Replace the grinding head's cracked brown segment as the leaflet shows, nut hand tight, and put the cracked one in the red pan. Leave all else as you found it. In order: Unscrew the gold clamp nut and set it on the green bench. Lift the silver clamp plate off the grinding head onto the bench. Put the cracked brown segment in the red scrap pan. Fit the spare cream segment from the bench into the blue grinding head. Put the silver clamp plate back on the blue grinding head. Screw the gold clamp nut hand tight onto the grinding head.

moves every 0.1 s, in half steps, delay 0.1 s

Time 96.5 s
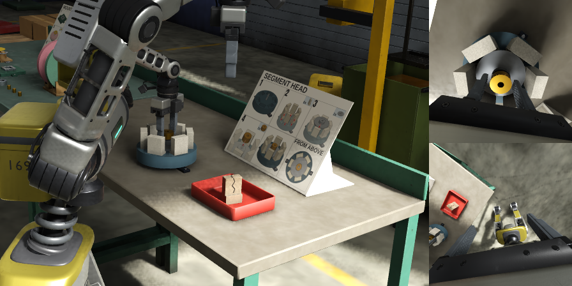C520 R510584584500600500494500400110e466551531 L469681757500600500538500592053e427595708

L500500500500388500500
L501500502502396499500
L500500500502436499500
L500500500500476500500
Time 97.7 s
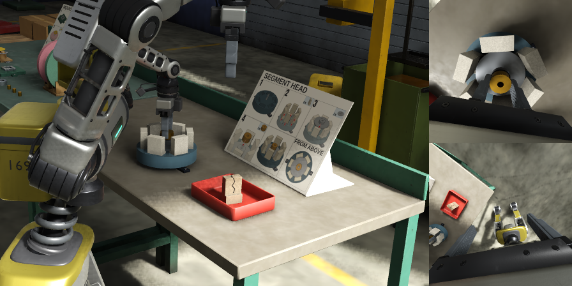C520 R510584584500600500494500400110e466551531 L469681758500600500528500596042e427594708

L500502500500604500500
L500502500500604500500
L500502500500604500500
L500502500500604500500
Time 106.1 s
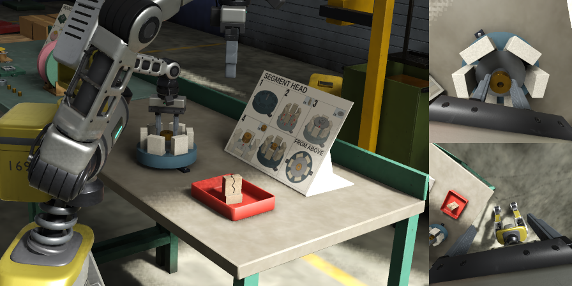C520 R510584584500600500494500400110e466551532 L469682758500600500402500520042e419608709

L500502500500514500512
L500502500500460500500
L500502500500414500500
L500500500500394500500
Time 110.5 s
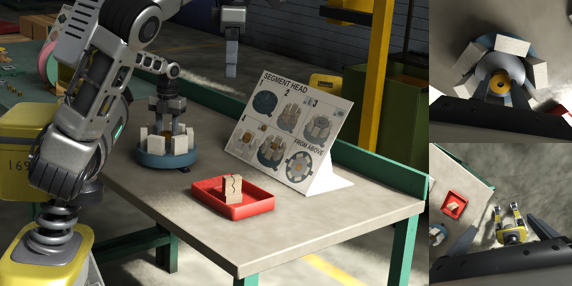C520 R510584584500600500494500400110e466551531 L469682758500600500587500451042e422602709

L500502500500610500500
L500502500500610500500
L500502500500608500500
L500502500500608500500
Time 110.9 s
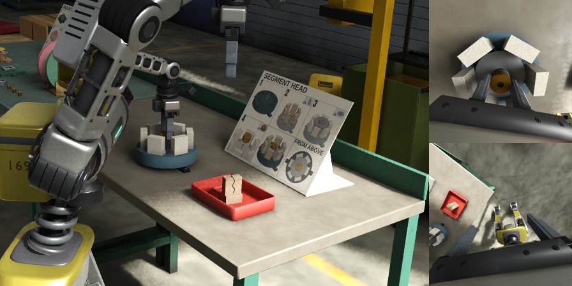C520 R510584584500600500494500400110e466551531 L469682758500600500514500401042e421604709

L500502500500610500500
L500502500500610500500
L500502500500606500500
L500502500500594500500
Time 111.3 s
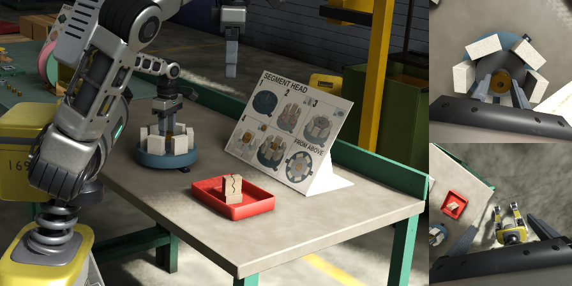C520 R510584584500600500494500400110e466551531 L469682758500600500446500416042e420606709

L500502500500584500500
L500502500500578500500
L500502500500576500500
L500502500500578500500
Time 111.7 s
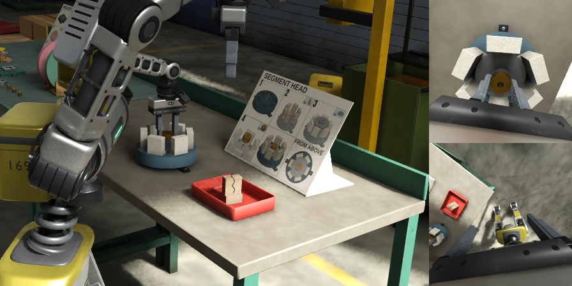C520 R510584584500600500494500400110e466551531 L469682758500600500408500460041e419607709

L500502500500580500500
L500500500500578500500
L500500500500570500500
L500500500500544500500
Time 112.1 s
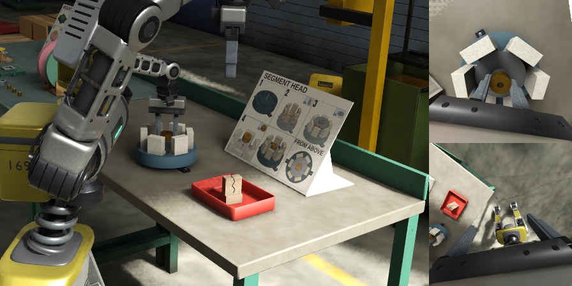C520 R510584584500600500494500400110e466551531 L469683758500600500402500520042e419608709

L500500500500520500500
hold
hold
L500500500500504500518
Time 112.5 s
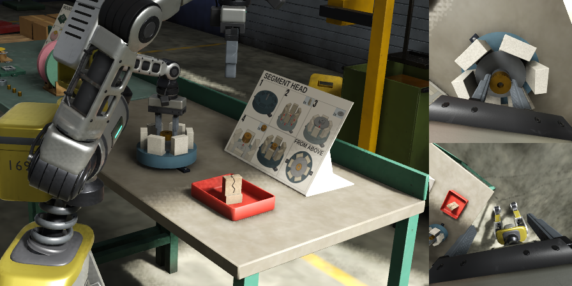C520 R510584584500600500494500400110e466551531 L469683757500600500404500527042e419608709

hold
hold
hold
L500498500
L500486500
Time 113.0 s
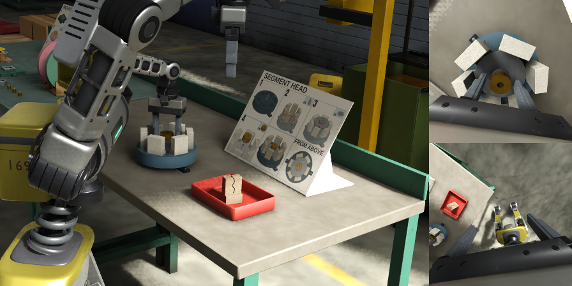C520 R510584584500600500494500400110e466551531 L469683757500600500404500529060e419608709

L500466500
L497436499500498500500
L494412496500496500500
L479402484500488500500
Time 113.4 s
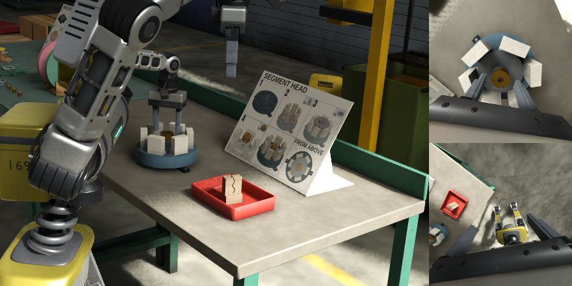C520 R510584584500600500494500400110e466551532 L469672757500600500404500528060e416605708

L459406471500480500500
L442422459500474500500
L435444454500470500500
L448464461500474500500
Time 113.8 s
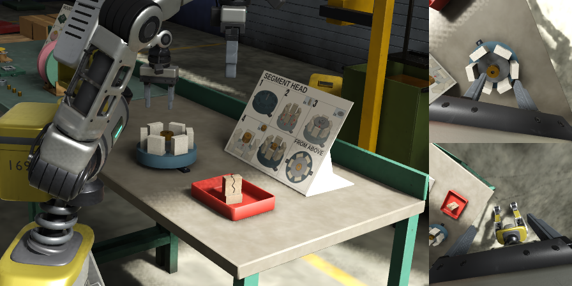C520 R510584584500600500494500400110e466551532 L461655752500600500401500516060e408600703

L465480475498482501500
L485492487
hold
hold
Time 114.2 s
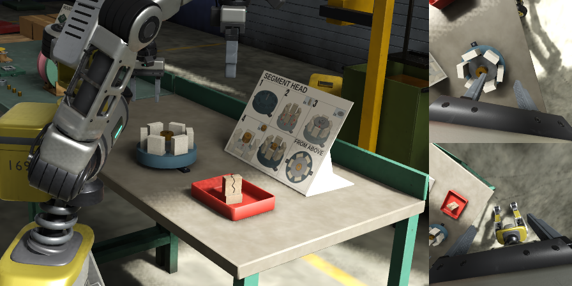C520 R510584584500600500494500400110e466551532 L453650746500600500400500502060e400597697

hold
hold
hold
hold
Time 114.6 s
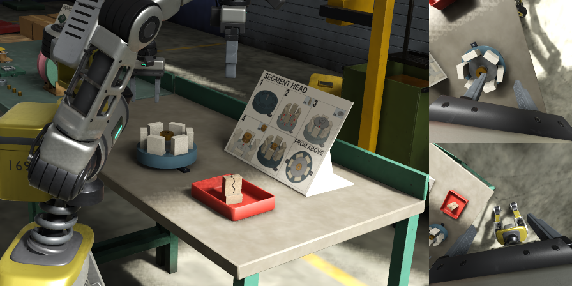C520 R510584584500600500494500400110e466551531 L453650746500600500400500502060e400597697

hold
hold
hold
hold
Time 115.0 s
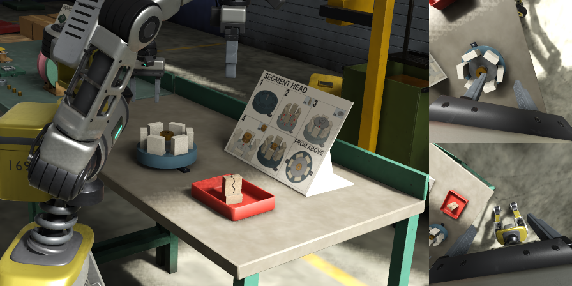C520 R510584584500600500494500400110e466551531 L453650746500600500400500502060e400597697

done
